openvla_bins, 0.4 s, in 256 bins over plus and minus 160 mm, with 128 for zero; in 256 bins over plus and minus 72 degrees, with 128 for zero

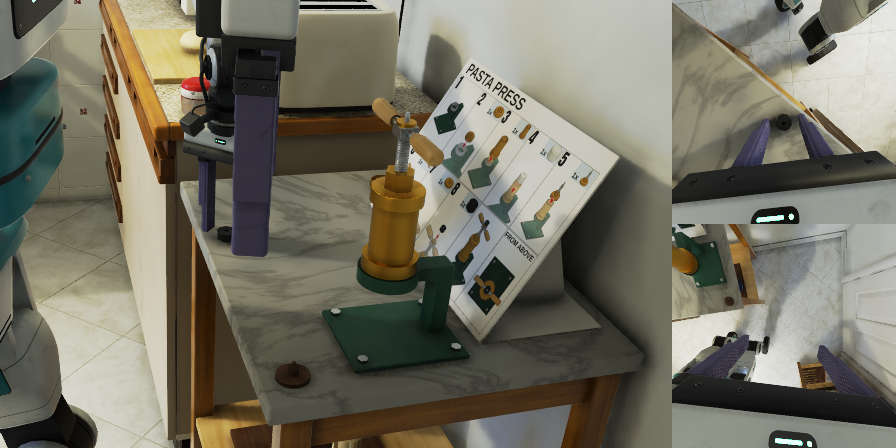R -61 -22 661, -8 89 45, 3 46 -89, 128. L -171 5 1357, -8 89 45, -91 -25 32, 53. Base. Camera 658, 8 -89 -45

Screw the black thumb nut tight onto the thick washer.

128 128 128 128 128 128 255 128 132 129 128 128 128 89 128 128 128
